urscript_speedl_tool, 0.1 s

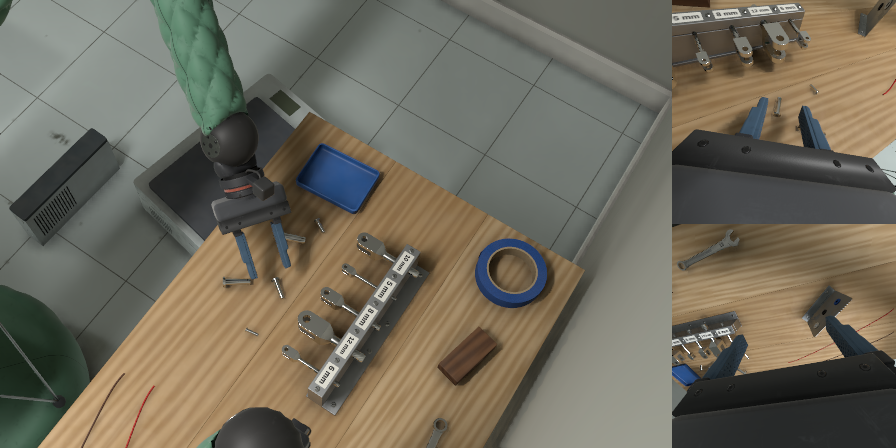R -57 1047 153, 0 100 0, -55 0 -83, 110. L -79 1220 513, 28 60 -75, -94 0 -35, 44. Camera 1268, 2 90 43, 100 -2 0

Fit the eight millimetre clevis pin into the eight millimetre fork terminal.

speedl(in_tool([0.002, -0.004, 0.002, 0.00, 0.00, 0.00]), a=5) # right
rq_move(0) # right
speedl(in_tool([-0.056, -0.015, 0.061, 0.03, 0.04, -0.03]), a=5) # left
rq_move(199) # left
